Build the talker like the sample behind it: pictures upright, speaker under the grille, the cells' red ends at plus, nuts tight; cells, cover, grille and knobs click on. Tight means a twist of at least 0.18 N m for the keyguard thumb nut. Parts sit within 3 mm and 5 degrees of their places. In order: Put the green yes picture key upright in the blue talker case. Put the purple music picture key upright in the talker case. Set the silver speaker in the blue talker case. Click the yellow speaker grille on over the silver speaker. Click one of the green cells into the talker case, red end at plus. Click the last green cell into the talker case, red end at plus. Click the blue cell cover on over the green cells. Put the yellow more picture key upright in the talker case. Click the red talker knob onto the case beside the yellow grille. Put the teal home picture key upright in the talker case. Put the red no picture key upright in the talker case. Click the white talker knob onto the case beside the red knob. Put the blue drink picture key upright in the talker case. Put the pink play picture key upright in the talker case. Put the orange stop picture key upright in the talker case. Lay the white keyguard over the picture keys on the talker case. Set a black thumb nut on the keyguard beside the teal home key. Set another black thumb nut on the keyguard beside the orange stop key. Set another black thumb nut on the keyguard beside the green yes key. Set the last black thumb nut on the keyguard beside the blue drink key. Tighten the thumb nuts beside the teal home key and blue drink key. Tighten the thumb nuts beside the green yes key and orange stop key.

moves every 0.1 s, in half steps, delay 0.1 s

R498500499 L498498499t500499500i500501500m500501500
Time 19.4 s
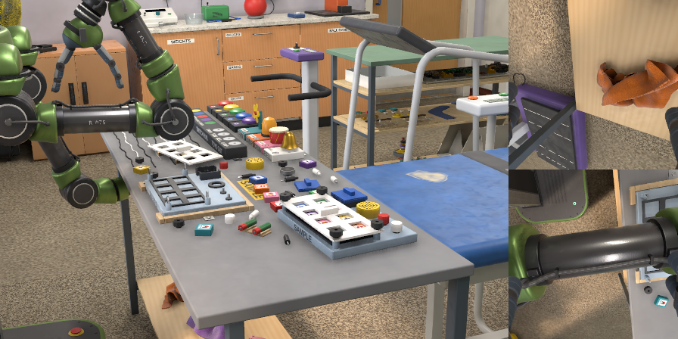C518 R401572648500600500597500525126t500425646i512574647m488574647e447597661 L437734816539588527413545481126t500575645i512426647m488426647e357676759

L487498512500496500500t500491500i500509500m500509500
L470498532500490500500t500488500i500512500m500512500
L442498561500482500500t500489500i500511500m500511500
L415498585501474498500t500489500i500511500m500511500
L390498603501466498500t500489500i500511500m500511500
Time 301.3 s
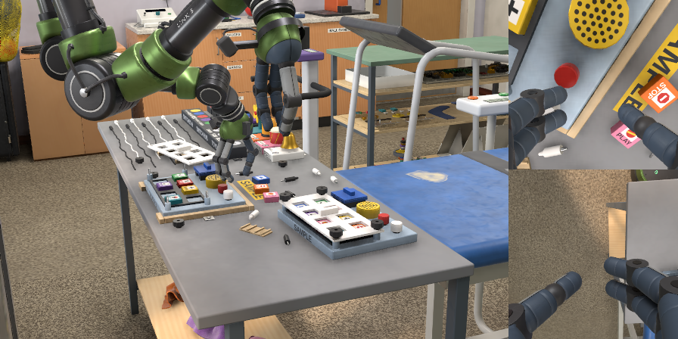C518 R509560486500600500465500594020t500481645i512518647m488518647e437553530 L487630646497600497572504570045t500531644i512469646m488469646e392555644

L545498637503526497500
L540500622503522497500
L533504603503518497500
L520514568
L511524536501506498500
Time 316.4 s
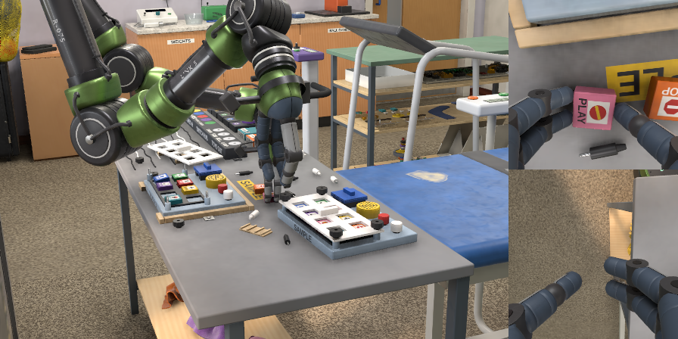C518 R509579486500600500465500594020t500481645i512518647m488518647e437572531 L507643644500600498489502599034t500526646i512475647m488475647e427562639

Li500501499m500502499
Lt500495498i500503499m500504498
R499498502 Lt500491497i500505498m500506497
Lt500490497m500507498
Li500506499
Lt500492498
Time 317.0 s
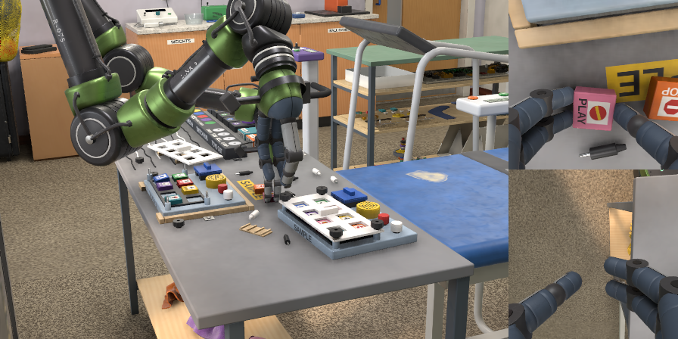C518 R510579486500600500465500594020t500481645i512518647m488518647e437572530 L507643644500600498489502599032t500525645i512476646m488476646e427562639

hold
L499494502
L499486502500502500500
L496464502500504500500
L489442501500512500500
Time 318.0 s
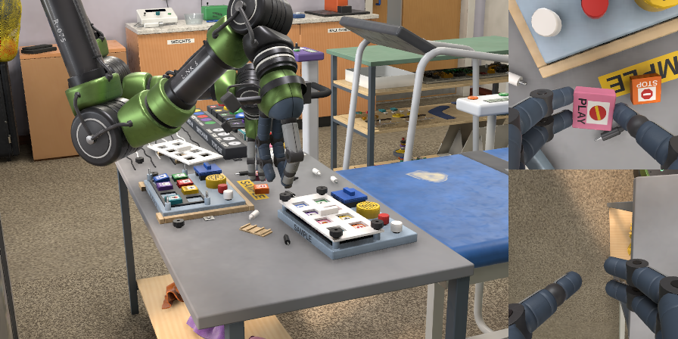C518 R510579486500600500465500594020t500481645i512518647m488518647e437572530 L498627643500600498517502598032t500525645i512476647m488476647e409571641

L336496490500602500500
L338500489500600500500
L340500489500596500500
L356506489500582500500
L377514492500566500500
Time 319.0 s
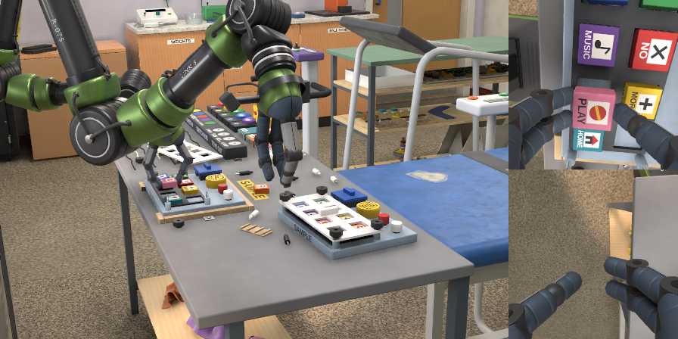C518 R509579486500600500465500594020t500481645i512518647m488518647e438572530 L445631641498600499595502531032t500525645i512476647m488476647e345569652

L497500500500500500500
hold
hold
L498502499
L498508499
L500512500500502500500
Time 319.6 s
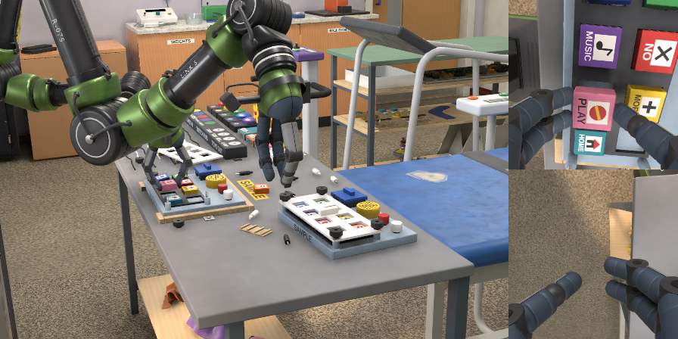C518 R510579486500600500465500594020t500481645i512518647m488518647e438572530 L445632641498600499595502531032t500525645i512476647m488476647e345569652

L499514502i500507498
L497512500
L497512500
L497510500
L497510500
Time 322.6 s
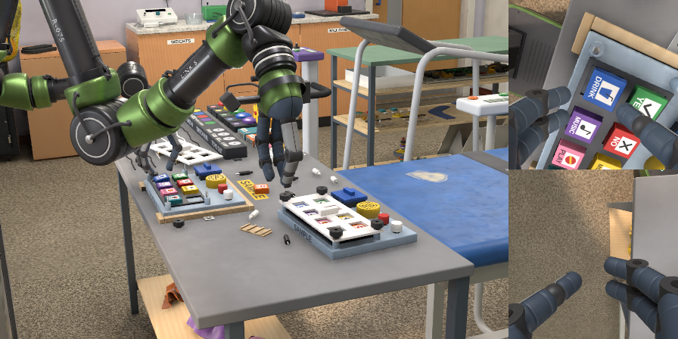C518 R510579486500600500465500594020t500481645i512518647m488518647e438572530 L437630664494600496580507559041t500529645i512472647m488472647e342568637

L496520502
L497518500
L497512500
L497508500
L494504500
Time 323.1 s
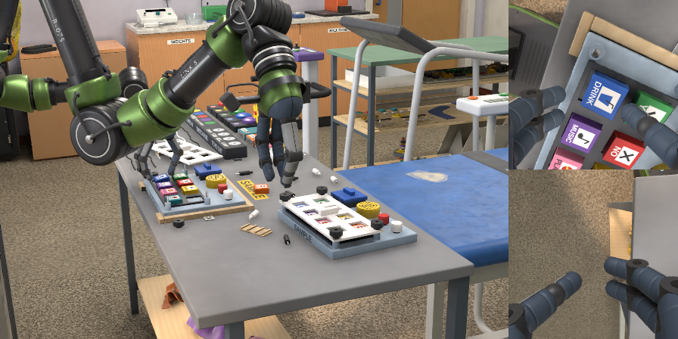C518 R510579486500600500465500594020t500481645i512518647m488518647e438572530 L437633664494600496580507560050t500534645i512467647m488467647e342568638

L491504498
L491502498
L491500498
L491498498
hold
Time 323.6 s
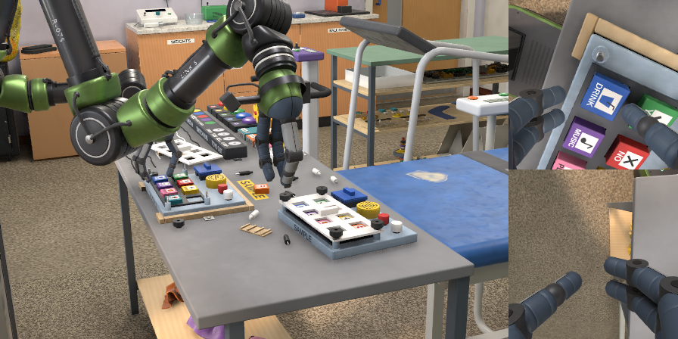C518 R510579486500600500465500594020t500481645i512518647m488518647e438572530 L436634664494600496580507560050t500534645i512467647m488467647e341568637

L496496499
L499494502
L499486502
L499482502
L499484502
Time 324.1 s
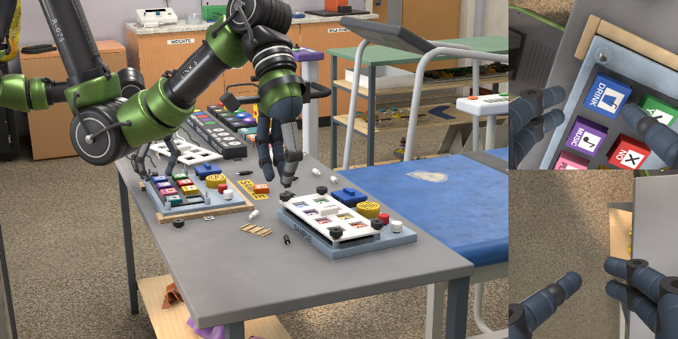C518 R510579486500600500465500594020t500481645i512518647m488518647e438572530 L435633664494600496580507560050t500534645i512467647m488467647e341567637

hold
hold
hold
L500478500500496500500
L506456500500486500500
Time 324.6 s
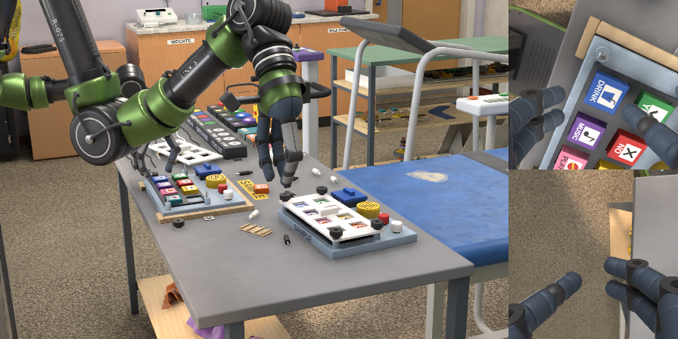C518 R510579486500600500465500594020t500481645i512518647m488518647e438572530 L436631664494600496580507560050t500534645i512467647m488467647e341567637

L524448500503458500500
L545456500505426497500
L558470500505404494500
L559484499501394490500
L554494496496390486500
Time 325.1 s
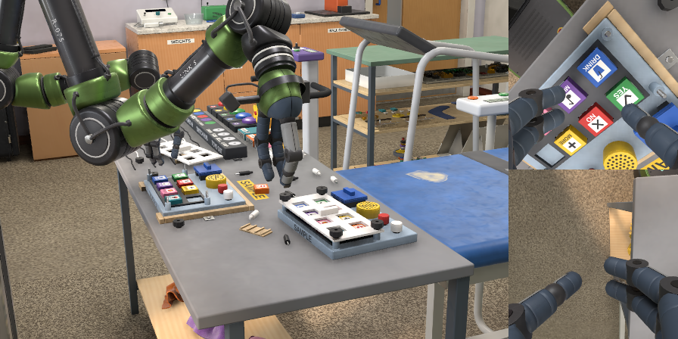C518 R509579486500600500465500594020t500481645i512518647m488518647e438572530 L442623664497600497552505585050t500534645i512467647m488467647e349571643

L546498495492390482500
L544500495488392477500
L541500496485394474500
L544500498482394469500
L547500498479396466500
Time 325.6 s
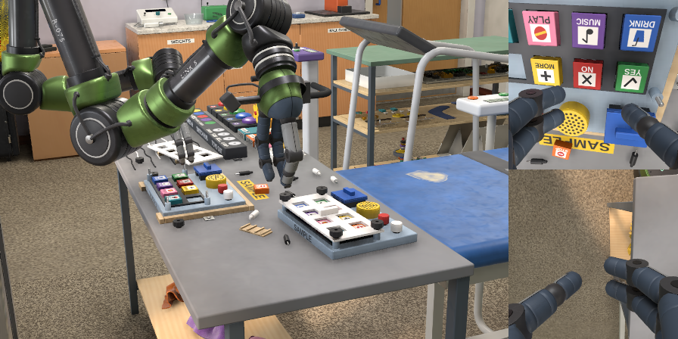C518 R509579486500600500465500594020t500481645i512518647m488518647e438572530 L455622662518598494466512593050t500534645i512467647m488467647e364575645

L551502499478396465500
L554502502475398465500
L556500503471398467500
L556500503469398468500
L553500503465398473500
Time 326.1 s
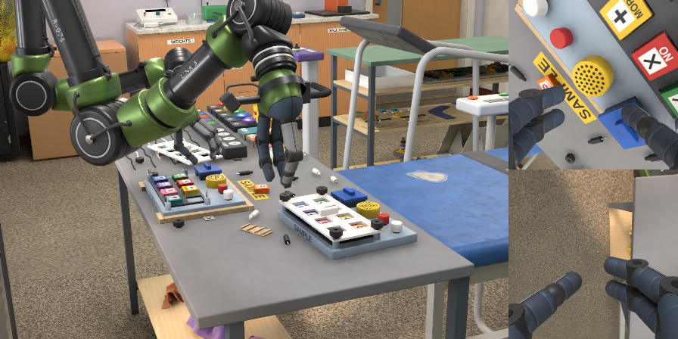C518 R510579486500600500465500594020t500481645i512518647m488518647e438572530 L466622662543590500420539546050t500534645i512467647m488467647e371575645

L550500504463396479500
L547498504461396487500
L547498501459398496500
L545498500456398505500
L544498498454400513500
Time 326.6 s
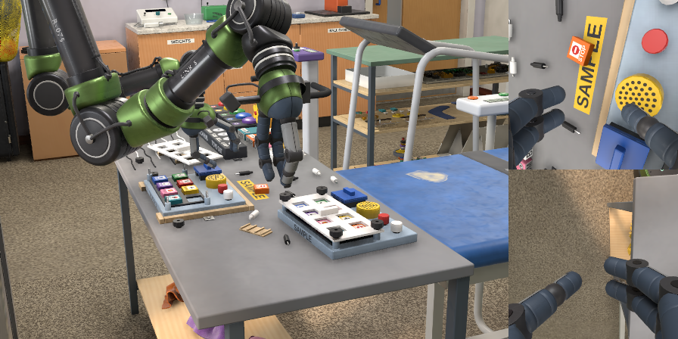C518 R509579486500600500465500594020t500481645i512518647m488518647e438572530 L479622662548586515424550458050t500534645i512467647m488467647e380576646

L544496498453402523500
L545496497454404532500
L556498496456406539500
L568504498459410541500
L575524499468418533500
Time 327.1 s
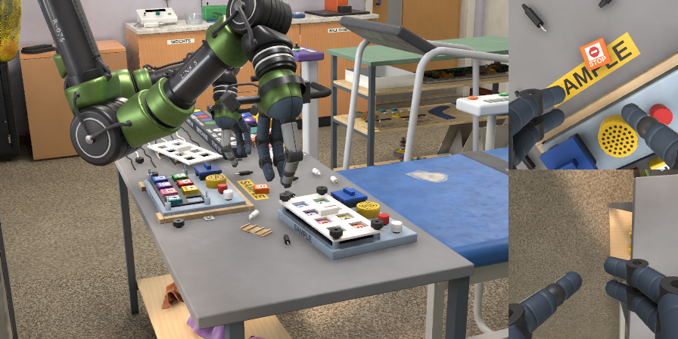C518 R510579486500600500465500594020t500481645i512518647m488518647e437572530 L488622661521597511466518408050t500534645i512467647m488467647e399573650

L572546499482430524500
L548556499492454512500
L524552500499476504500
L504534501
hold
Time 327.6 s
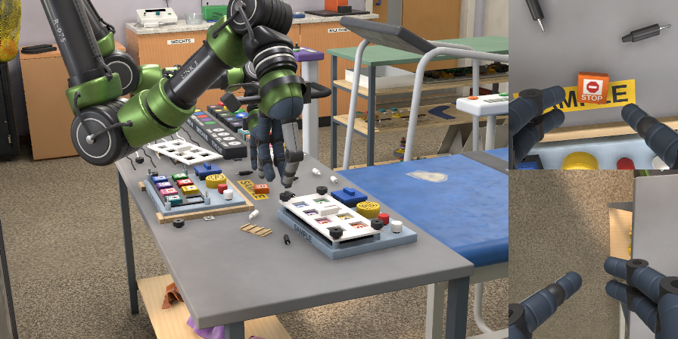C518 R510579486500600500465500594020t500481645i512518647m488518647e437572530 L502632660499600502511502401050t500534645i512467647m488467647e416567655

L496504502501498498500
hold
hold
L499508502
L499518502
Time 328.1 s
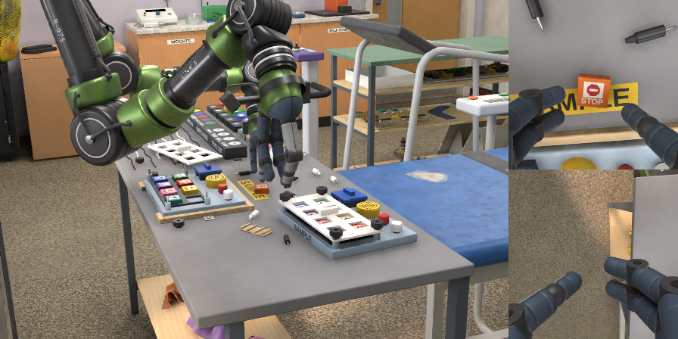C518 R510579486500600500465500594020t500481645i512518647m488518647e437572530 L502634660499600502512502401050t500534645i512467647m488467647e416567655

L499526502
L499530504
L497530503
L499528502
L499522502
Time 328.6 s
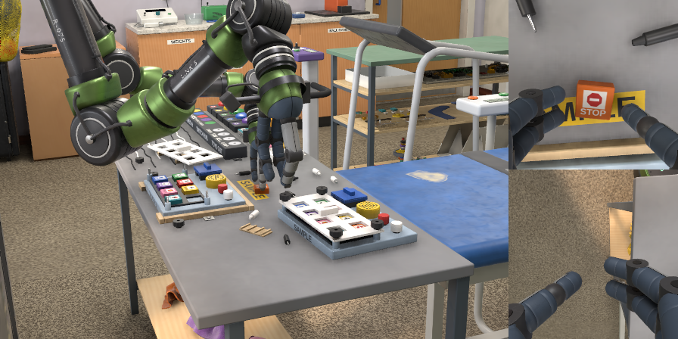C518 R510579486500600500465500594020t500481645i512518647m488518647e437572530 L502639660499600502512502401050t500534645i512467647m488467647e418567655

L497516500
hold
hold
L497500500
hold
hold
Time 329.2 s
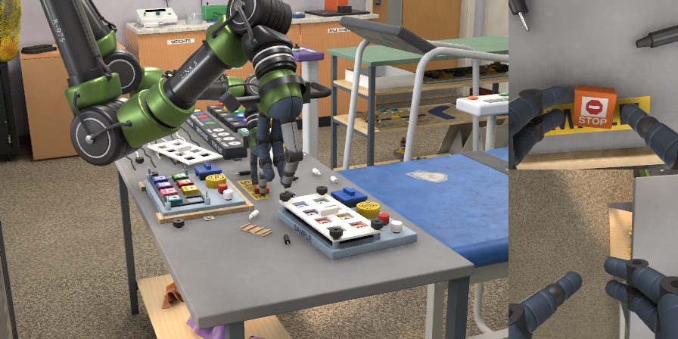C518 R510579486500600500465500594020t500481645i512518647m488518647e437572530 L502643660499600502512502401050t500534645i512467647m488467647e418566656

L500498500t500495500i500505500m500505500
L500496500
Li500505500m500505500
L497500500t500495500i500505500m500506500
Li500505500m500506500
Lt500496500i500505500m500506500
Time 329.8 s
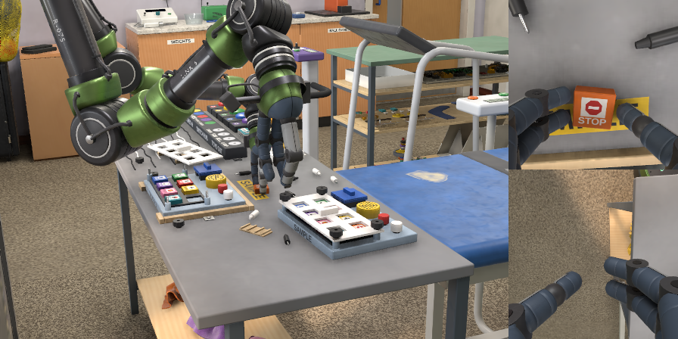C518 R510579486500600500465500594020t500481645i512518647m488518647e437572530 L502643660499600502512502401039t500529645i512473647m488472647e418566656

Lt500496500i500505500m500506500
Lt500500501i500501500m500501500
Lt500497499i500503499m500503499
Lt500493498i500505498m500505498
Lt500490497i500506498m500507498
hold
Li500507499m500507498
Li500507498
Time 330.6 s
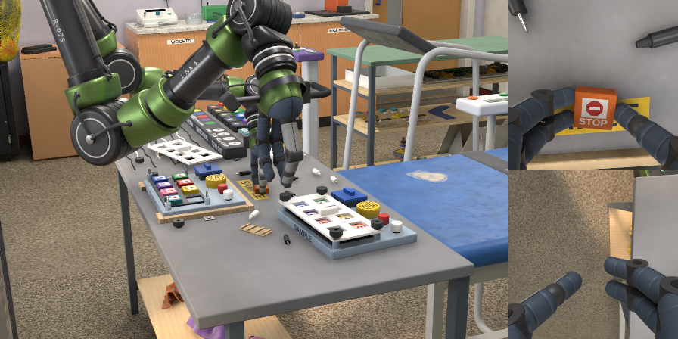C518 R510579486500600500465500594020t500481645i512518647m488518647e437572530 L502643660499600502512502401032t500526645i512477646m488477647e418566656

L499494502
L497484500
L497462500500498500500
L493440496
L469420478500494500500
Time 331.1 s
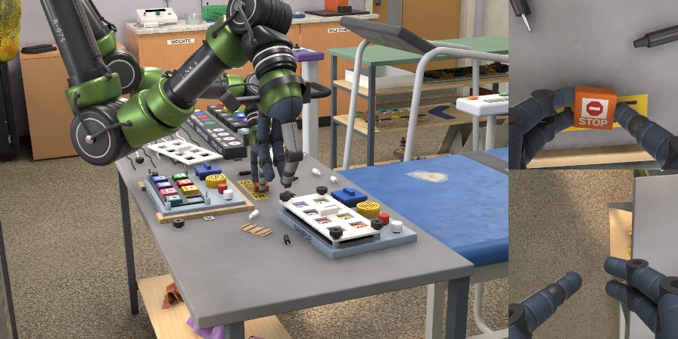C518 R510579486500600500465500594020t500481645i512518647m488518647e437572530 L502640660499600502512502401032t500526645i512477646m488477647e418567655

L439414458500490500500
L404438433500486500500
L382466416500484500500
L370490406500482500500
L370498406500482500500
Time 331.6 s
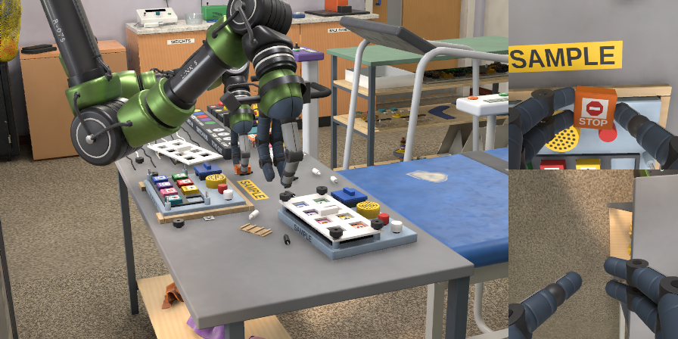C518 R510579486500600500465500594020t500481645i512518647m488518647e437572530 L491626652500600502518502402032t500526645i512477646m488477647e399573650

L382508416499486502500
L401516430499488502500
L435528456
L464536477
L485528493
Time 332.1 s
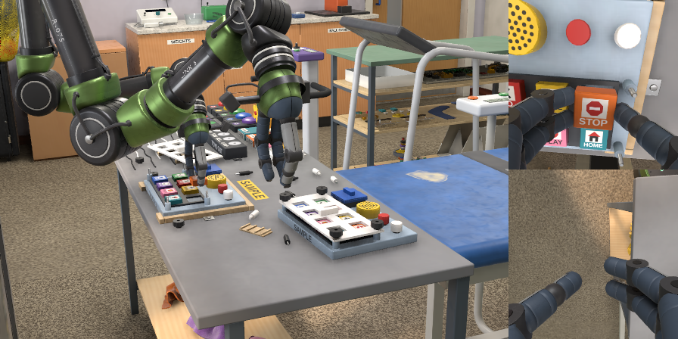C518 R509579486500600500465500594020t500481645i512518647m488518647e438572530 L463628634499600503530503405032t500526645i512477646m488477647e373576645

hold
L497504500
hold
hold
L499504502498498499500
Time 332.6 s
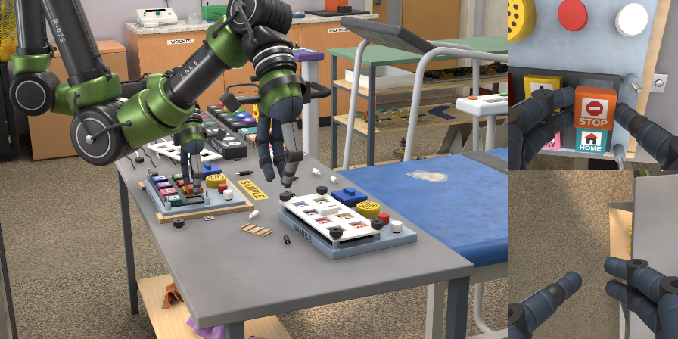C518 R510579486500600500465500594020t500481645i512518647m488518647e438572530 L462632633499600502530503405032t500526645i512477646m488477647e371575645

L499508502
L499512502
L500512500
L500514500
L497512500
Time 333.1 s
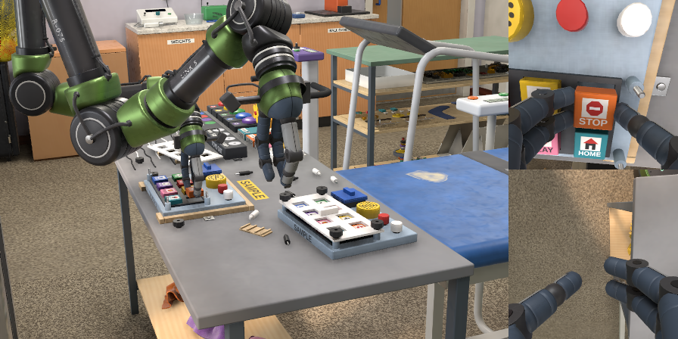C518 R510579486500600500465500594020t500481645i512518647m488518647e438572530 L462634633499600502531502405032t500526645i512477646m488477647e371575645

L497512500
L497510500
hold
L499504502
hold
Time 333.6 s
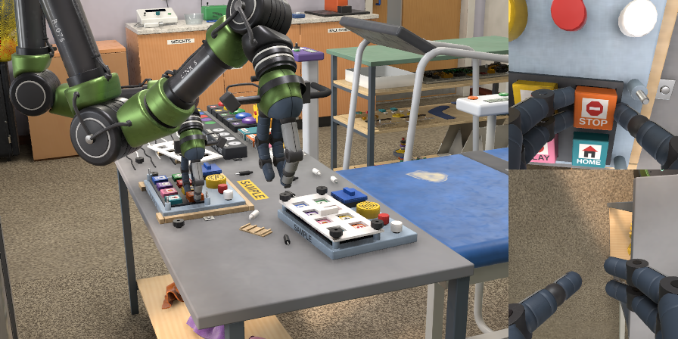C518 R510579486500600500465500594020t500481645i512518647m488518647e438572530 L462636633499600502531502405032t500526645i512477646m488477647e371575645

hold
L497500500
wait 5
L497502500
hold
hold
L497500500t500496499i500503499m500504499
L497498500t500499500i500500501m500500501
Lt500502500i500499500m500498500
L497494500t500503500i500497500m500497500
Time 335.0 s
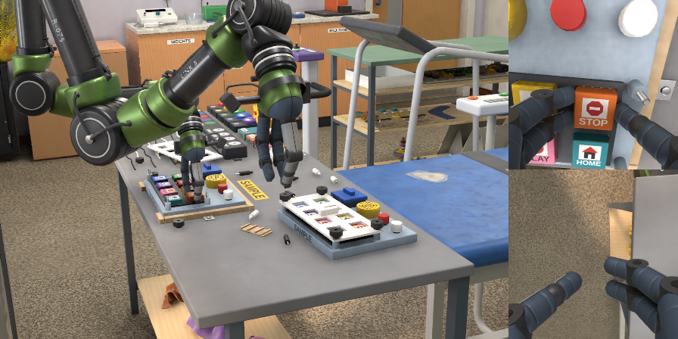C518 R510579486500600500465500594020t500481645i512518647m488518647e438572530 L462637633499600502531502405032t500526645i512477646m488477646e371575645

L497474503498498499500t500503500m500497500
L496450510498496499500i500497500
L489442546500490500500t500501500m500497500
L481448586500486500500i500498500
L475468624500484500500
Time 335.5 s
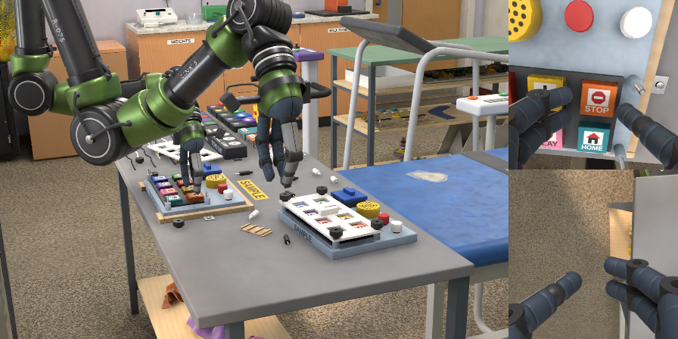C518 R510579486500600500465500594020t500481645i512518647m488518647e438572530 L462630635500600501533501406039t500530645i512473647m488473647e370575645

L472484642500484500500
L470496651500486500500
L470500651500486500500
L470500651502488501500
L470500651503488500500
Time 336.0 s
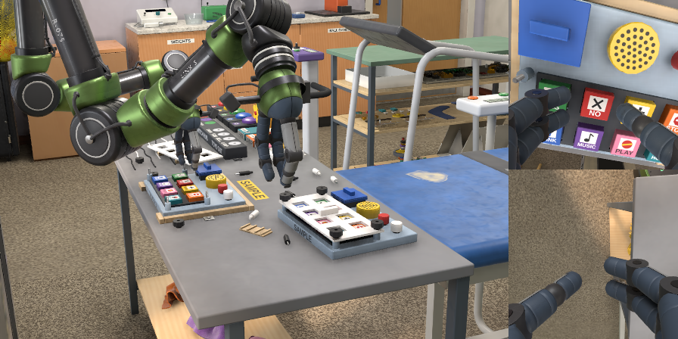C518 R509579486500600500465500594020t500481645i512518647m488518647e438572530 L457626662500600500543500410041t500530645i512472647m488472647e372575642

L468500653503490500500
L468500653502490501500
L468500653502490501500
L468498653502490501500
L470498651500490500500
